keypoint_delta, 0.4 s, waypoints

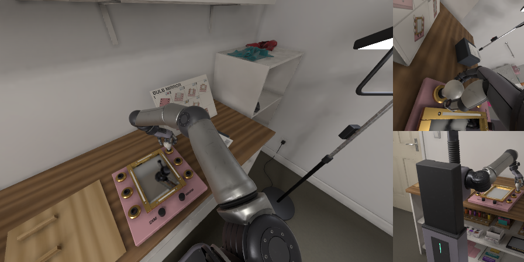R -149 508 454, -2 100 -1, 99 2 17, 47, tips 12 8 105, 20 68 106, 5 68 106, -9 36 47. Base. Head -40 43. Camera 600, 0 68 73, 100 0 0

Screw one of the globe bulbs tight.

R504500519530487410456507516t500499500i500502500m500503500r501498507 B500500500
